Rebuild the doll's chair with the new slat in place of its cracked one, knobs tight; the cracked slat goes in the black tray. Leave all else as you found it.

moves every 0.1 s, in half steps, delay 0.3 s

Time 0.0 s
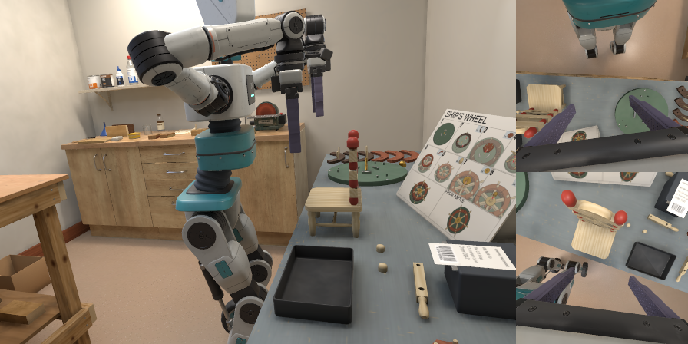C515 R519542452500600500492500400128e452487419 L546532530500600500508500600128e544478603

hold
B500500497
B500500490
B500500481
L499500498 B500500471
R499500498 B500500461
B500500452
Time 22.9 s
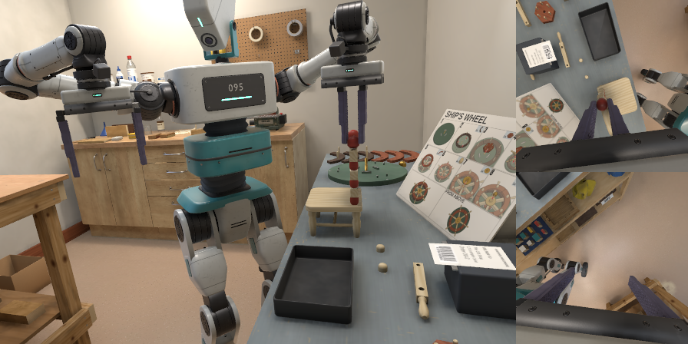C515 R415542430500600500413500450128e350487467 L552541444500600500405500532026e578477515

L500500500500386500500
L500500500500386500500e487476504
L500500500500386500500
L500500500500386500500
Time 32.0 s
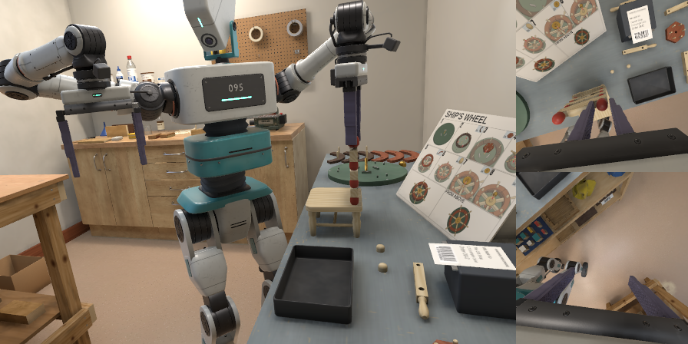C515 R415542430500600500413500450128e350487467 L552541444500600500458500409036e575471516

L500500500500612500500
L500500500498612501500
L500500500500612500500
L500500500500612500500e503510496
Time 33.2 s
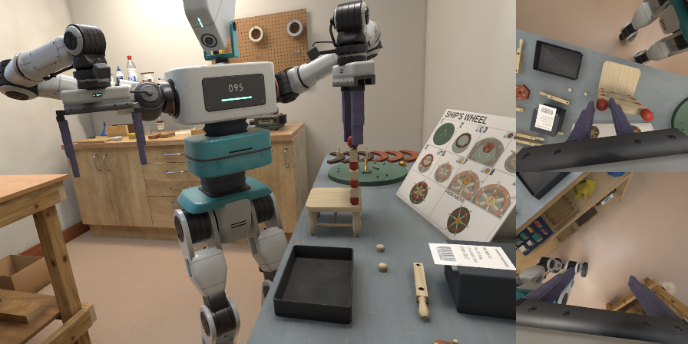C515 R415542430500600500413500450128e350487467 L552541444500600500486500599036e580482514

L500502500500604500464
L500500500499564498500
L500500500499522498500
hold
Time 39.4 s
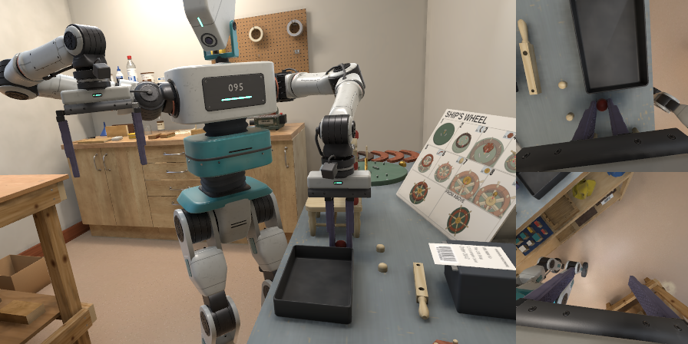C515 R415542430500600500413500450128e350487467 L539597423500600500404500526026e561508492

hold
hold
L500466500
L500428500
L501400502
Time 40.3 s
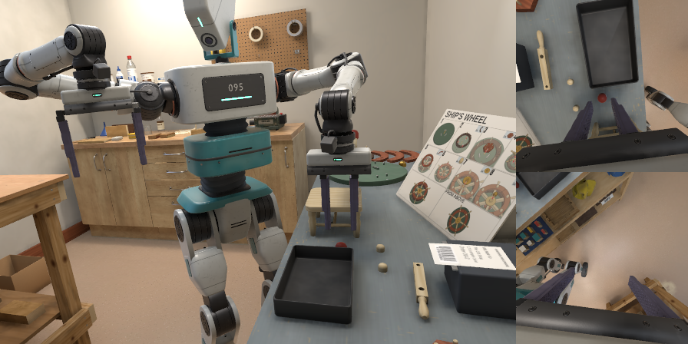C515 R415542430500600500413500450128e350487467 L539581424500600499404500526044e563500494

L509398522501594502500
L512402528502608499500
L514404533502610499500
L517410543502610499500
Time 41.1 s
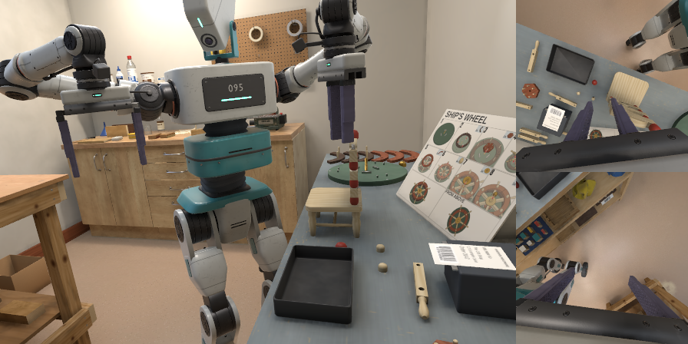C515 R415542430500600500413500450128e350487467 L543537434500600500476501597044e569479504

L536470589503610501500e548490574
L537498593502610499500e551504580
L536522589502606499500e554528576
L529548571503590501500e546542560
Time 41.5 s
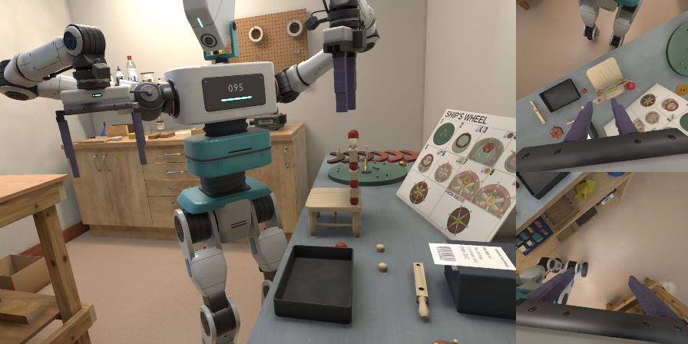C515 R415542430500600500413500450128e350487467 L551522452500600499564501577044e578475517

L520562550503570501500e533540544
L510554529503540501500
L503534510
L501518502502500499500
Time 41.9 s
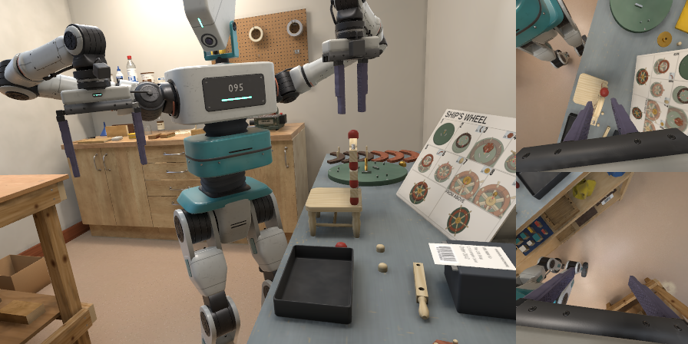C515 R415542430500600500413500450128e350487467 L558528469500600499599500514044e590480533

hold
hold
hold
L499516498
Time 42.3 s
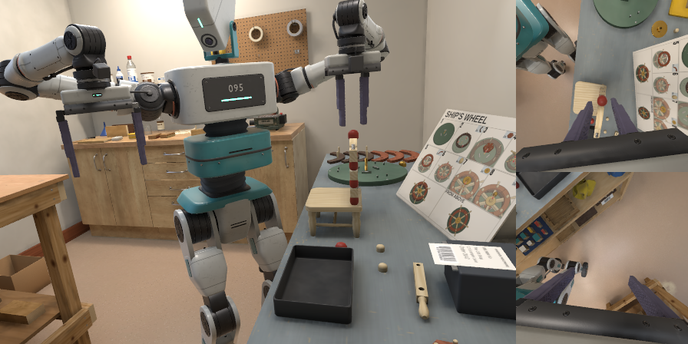C515 R415542430500600500413500450128e350487467 L559535472500600500600500503044e593484537

L499530498
L500532500
L501524502
L500512500
hold
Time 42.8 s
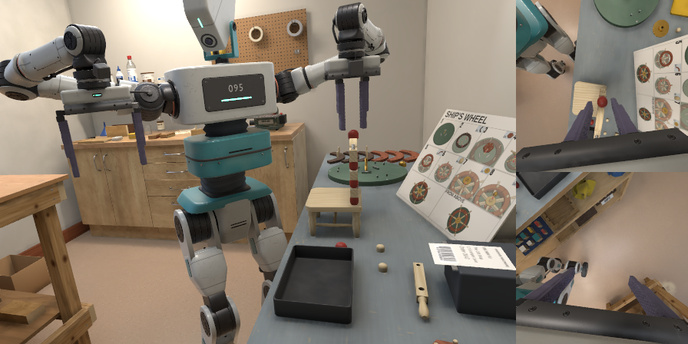C515 R415542430500600500413500450128e350487467 L559537471500600500600500503044e593486537

hold
L500500500500500500460
L500500500500500500460
L500500500500500500460
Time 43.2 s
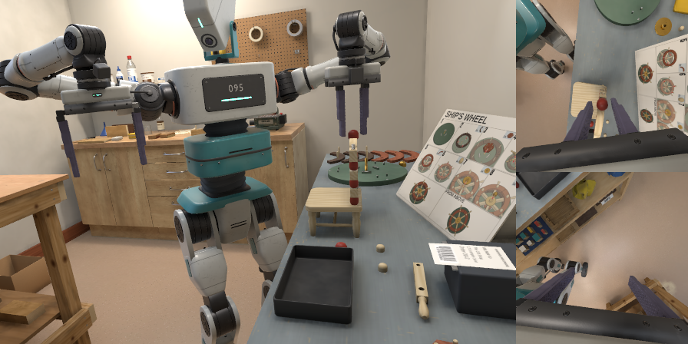C515 R415542430500600500413500450128e350487467 L559541471500600500600500503044e593487537

hold
L500500500500500500471
hold
hold
hold
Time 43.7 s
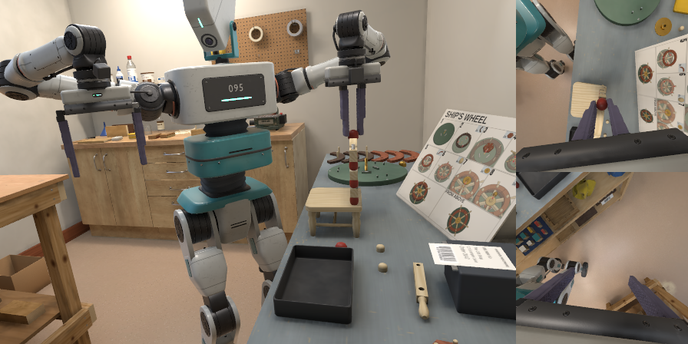C515 R415542430500600500413500450128e350487467 L559541471500600500600500503025e593487537

hold
hold
L499506498
L499512498
hold
L499514498
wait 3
L499512498500478500500
L499512498500454500500
L499512498501440502500
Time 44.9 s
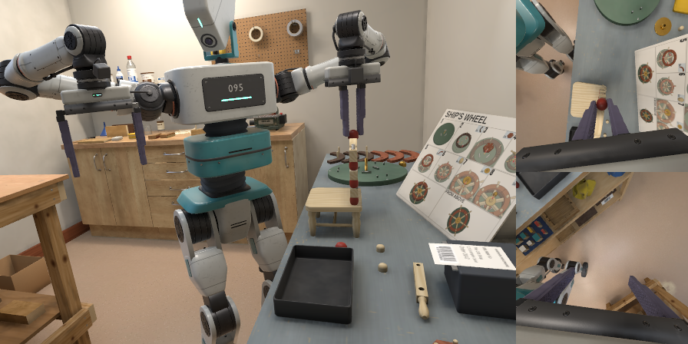C515 R415542430500600500413500450128e350487467 L559541471500600500600500503025e593487537

L499512498501434502500e499492503
L499512498501430502500e499488507
L499512498500426500500
L499512498500420500500
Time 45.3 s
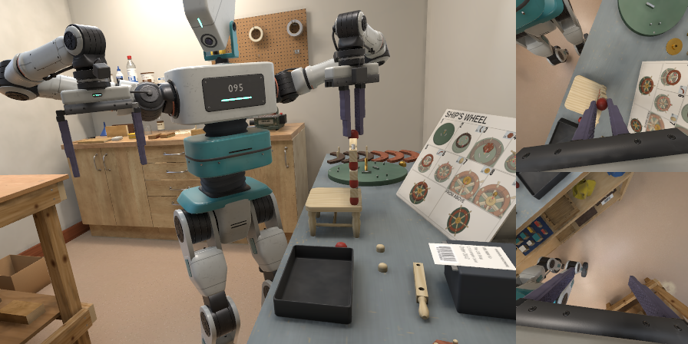C515 R415542430500600500413500450128e350487467 L559541471501600500595499530025e593487537

L499512498499418503500
L499508498499416503500
L500504500500418500500
L500502500500428500500e496484504
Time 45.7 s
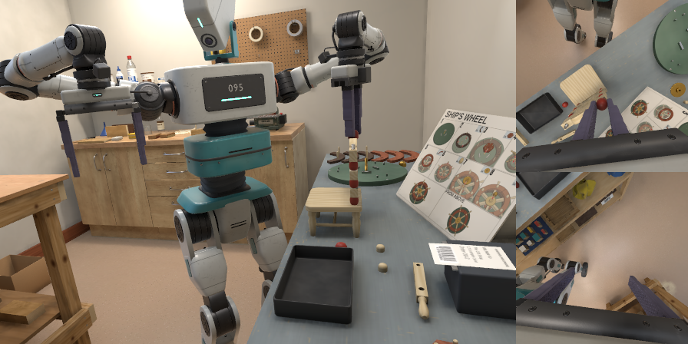C515 R415542430500600500413500450128e350487467 L559541471501600500559500581025e593484537

L500502500500442500500
L500502500500466500500
hold
hold
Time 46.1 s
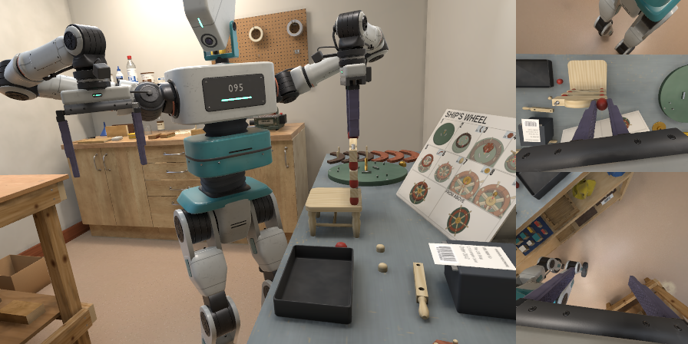C515 R415542430500600500413500450128e350487467 L559541471500600500507500600025e592482538

L500502500500452500500
L500502500500404500500
L499502498500386500500e495484503
L499502498500386500500
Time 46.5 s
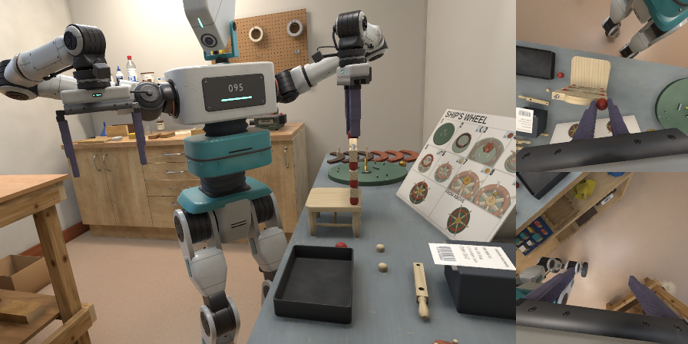C515 R415542430500600500413500450128e350487467 L559541471500600500492500600025e592481538

L499502498500386500500
L499502498500384500500e494482505
L499502498500384500500
L499502498500386500500
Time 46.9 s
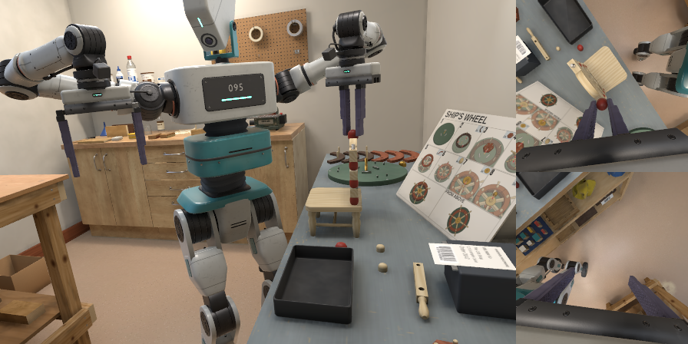C515 R415542430500600500413500450128e350487467 L559541471500600500420500560025e591478539

L499502498500386500500e490478507
L499502498500386500500
L499502498499384498500
L499502498499384498500
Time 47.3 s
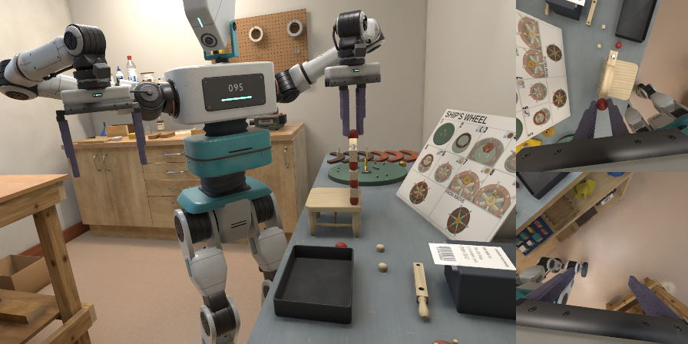C515 R415542430500600500413500450128e350487467 L559541471500600500403500477025e590475540

L499502498500386500500e488476504
L499502498500386500500
L499502498500386500500
L499502498500386500500e483474502
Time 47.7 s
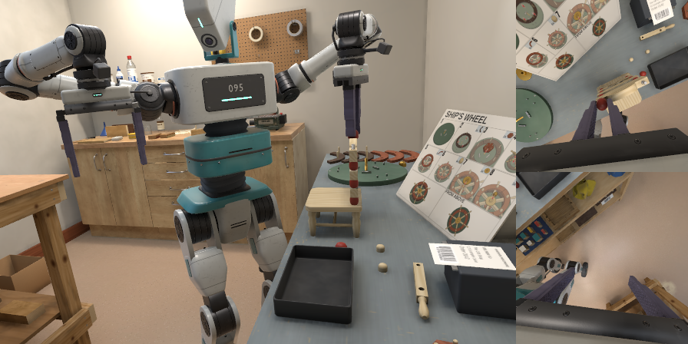C515 R415542430500600500413500450128e350487467 L559541471500600500455500411025e587470541

L499502498500384500500
L499502498500392500511
L499502498500434500500
L499502498500478500500
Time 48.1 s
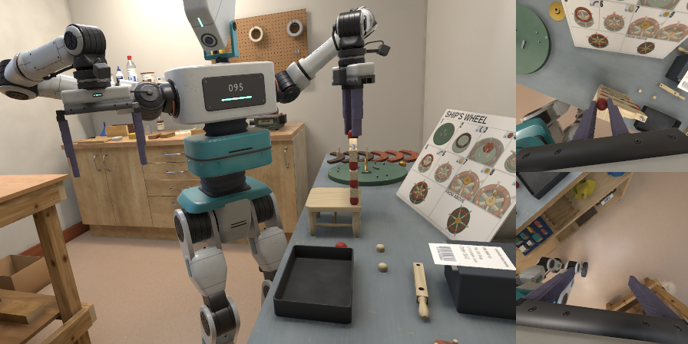C515 R415542430500600500413500450128e350487467 L559541471500600500539500408025e584465541

hold
L500502500500500500500
hold
hold
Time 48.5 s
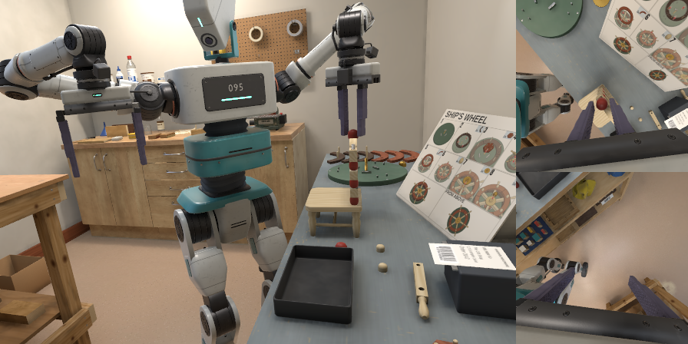C515 R415542430500600500413500450128e350487467 L559541471500600500572500431036e582461542

hold
L500500500500548500500
L500498500500596500500e513520500
L503500501500614500500
L500500500500614500500
L500500500500614500500
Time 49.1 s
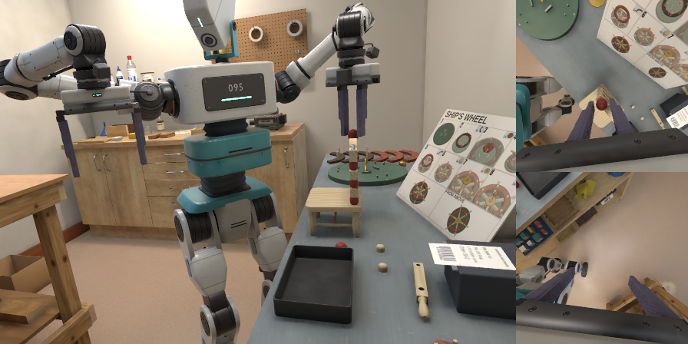C515 R415542430500600500413500450128e350487467 L559542471500600500562500421036e583463541

L500500500500614500500e513520498
L500500500500614500500
L500500500500616500500
L500500500500616500500e510520497
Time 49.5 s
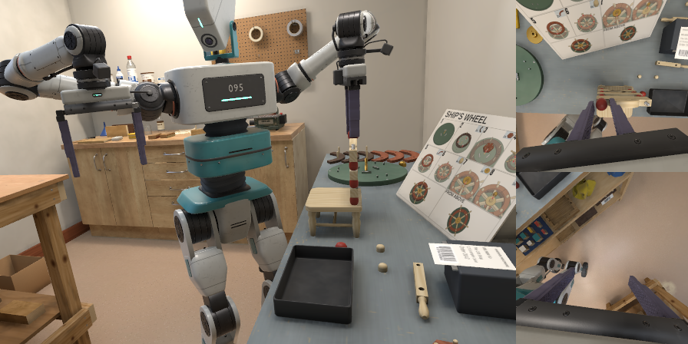C515 R415542430500600500413500450128e350487467 L559541471500600500480500402036e586468541

L500500500500614500500
L500500500500614500500
L500500500500614500500e508516498
L500500500501614502500
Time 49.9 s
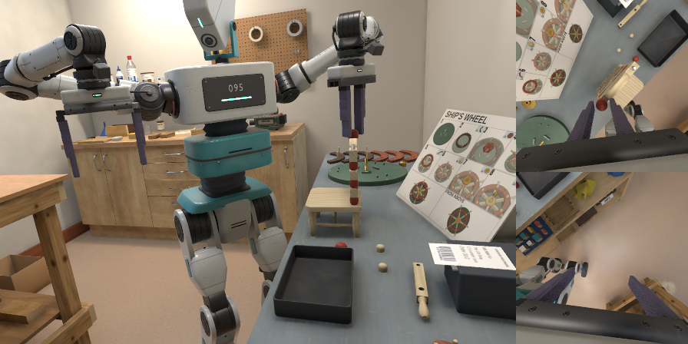C515 R415542430500600500413500450128e350487467 L559541471500600500412500452036e589473540

L500500500500614500500
L500500500500614500500e505514497
L501500502500614500500
L500500500500614500500
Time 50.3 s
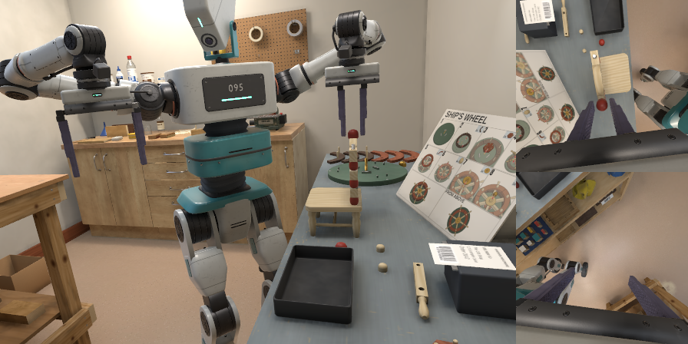C515 R415542430500600500413500450128e350487467 L559541471500600500407500536036e590477539

L500500500500614500500
L500500500500614500500e503510496
L500500500500614500500
L500500500500616500500
